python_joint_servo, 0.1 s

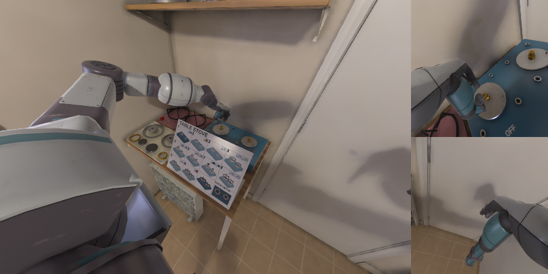R joints 87 64 -81 115 -126 68 -124, 672 -287 247, 0 0 -100, 100 0 0, 119, tips 21 -14 152, 30 130 154, 6 130 155. L joints 102 72 -113 91 76 -35 24, 710 518 137, 0 -1 -100, -100 9 0, 8, tips 24 -38 133, 26 -79 136, 9 -54 93. Torso joints 560. Base. Head 45 42. Camera 98 60 687, 53 52 -67, 71 -71 0
right.servo_j([1.516, 1.119, -1.415, 2.008, -2.191, 1.186, -2.158])
right.gripper.move(0.119)
right.move_thumb(0.021, -0.014, 0.152)
right.move_index(0.030, 0.130, 0.154)
right.move_middle(0.006, 0.130, 0.155)
left.servo_j([1.778, 1.252, -1.968, 1.596, 1.325, -0.605, 0.414])
left.gripper.move(0.008)
left.move_thumb(0.024, -0.038, 0.133)
left.move_index(0.026, -0.079, 0.136)
left.move_middle(0.009, -0.054, 0.093)
torso.move(0.560)
base.move(0.000, 0.000, 0.000)
head.move(0.785, 0.734)

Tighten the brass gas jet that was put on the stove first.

right.servo_j([1.517, 1.119, -1.415, 2.009, -2.192, 1.187, -2.157])
left.servo_j([1.778, 1.253, -1.968, 1.597, 1.324, -0.606, 0.411])
left.move_index(0.026, -0.079, 0.135)
